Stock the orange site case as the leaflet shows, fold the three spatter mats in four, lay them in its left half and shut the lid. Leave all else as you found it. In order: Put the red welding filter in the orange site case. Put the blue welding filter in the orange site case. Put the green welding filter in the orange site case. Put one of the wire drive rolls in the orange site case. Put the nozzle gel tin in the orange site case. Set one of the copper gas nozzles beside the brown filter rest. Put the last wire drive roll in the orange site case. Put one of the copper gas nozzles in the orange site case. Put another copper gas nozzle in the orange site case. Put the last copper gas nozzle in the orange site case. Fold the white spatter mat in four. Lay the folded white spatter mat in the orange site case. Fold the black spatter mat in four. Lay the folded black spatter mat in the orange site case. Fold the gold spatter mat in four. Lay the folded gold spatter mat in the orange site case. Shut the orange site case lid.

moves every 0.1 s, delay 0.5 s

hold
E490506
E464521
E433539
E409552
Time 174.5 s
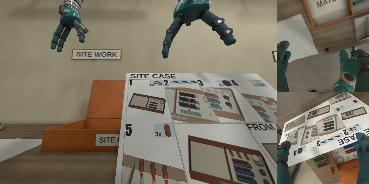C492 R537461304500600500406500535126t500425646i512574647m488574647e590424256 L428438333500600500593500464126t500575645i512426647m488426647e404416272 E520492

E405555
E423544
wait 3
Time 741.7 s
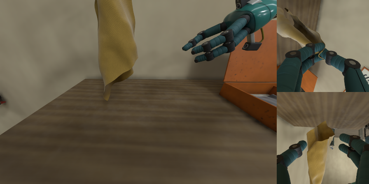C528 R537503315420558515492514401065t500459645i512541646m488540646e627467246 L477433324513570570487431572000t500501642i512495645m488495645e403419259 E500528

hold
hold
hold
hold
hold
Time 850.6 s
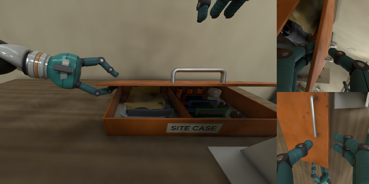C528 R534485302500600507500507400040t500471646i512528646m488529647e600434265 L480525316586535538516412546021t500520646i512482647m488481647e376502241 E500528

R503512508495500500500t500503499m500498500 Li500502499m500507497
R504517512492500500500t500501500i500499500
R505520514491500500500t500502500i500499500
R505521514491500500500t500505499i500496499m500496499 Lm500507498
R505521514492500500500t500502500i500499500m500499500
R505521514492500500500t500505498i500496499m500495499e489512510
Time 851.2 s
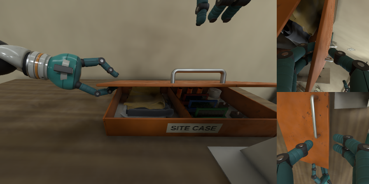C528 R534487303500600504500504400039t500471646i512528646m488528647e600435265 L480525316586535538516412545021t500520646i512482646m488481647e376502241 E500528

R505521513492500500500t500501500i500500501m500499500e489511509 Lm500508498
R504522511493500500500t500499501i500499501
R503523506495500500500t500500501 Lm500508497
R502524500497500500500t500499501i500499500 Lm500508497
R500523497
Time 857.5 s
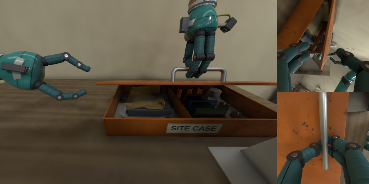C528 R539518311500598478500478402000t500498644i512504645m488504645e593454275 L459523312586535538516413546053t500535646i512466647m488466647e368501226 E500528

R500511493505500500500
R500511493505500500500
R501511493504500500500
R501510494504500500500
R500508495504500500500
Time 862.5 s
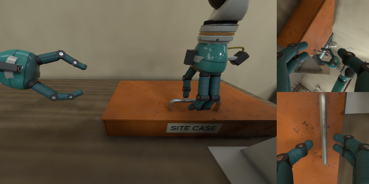C528 R538535305500600508500508400040t500471646i512529646m488528646e604458269 L457522311586535538516412546059t500539646i512463647m488463647e367500225 E500528

R489473498t500496500i500504500m500504500 L490494493501501500500t500504500i500496500m500496500
R490473497499501499500t500492500i500508500m500508500 L490495493t500506500i500494500m500494500
R490473497t500496500i500504500m500504500 L490495493t500504500i500496500m500496500
R491476498t500493500i500508500m500508500 L491495494t500505500i500494500m500494500
R492480499t500497500i500504500m500504500 L492496495t500503500i500497500m500497500
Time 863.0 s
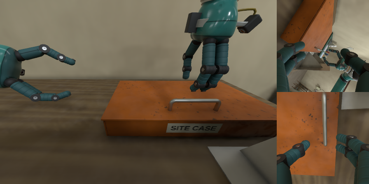C528 R535518304499600508500508400053t500464646i512534646m488534646e602451269 L451519307586535538516412546072t500545646i512456647m488456647e364497219 E500528

R494485499t500495500i500506500m500506500 L494497497t500503500i500496500m500496500
R496490499t500496500i500503500 L496498498t500502500
R498495499
R499498500i500501500m500501500
hold
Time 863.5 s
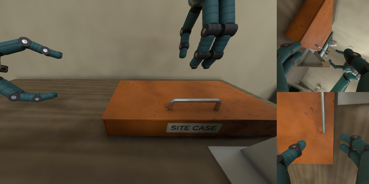C528 R529504303500600507499507400070t500456646i512543646m488543647e598443270 L445516303586535538516412545087t500553646i512449647m488449647e362494214 E500528

hold
hold
hold
hold
hold
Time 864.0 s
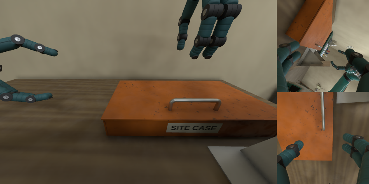C528 R528500303500600507499507400079t500451646i512547646m488547647e596441270 L444515302586535538516412545092t500555646i512446647m488446647e362494212 E500528

hold
hold
hold
hold
hold
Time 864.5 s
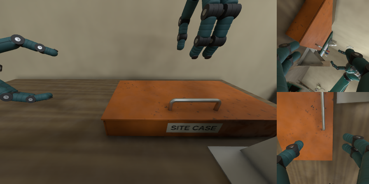C528 R528500303500600507499507400079t500451646i512547646m488547647e596441270 L444515302586535538516412545092t500555646i512446647m488446647e362494212 E500528

hold
hold
hold
hold
hold
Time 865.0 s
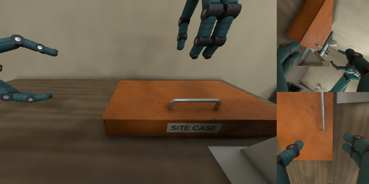C528 R528500303500600507499507400079t500451646i512547646m488547647e596441270 L444515302586535538516412545092t500555646i512446647m488446647e362494212 E500528

done
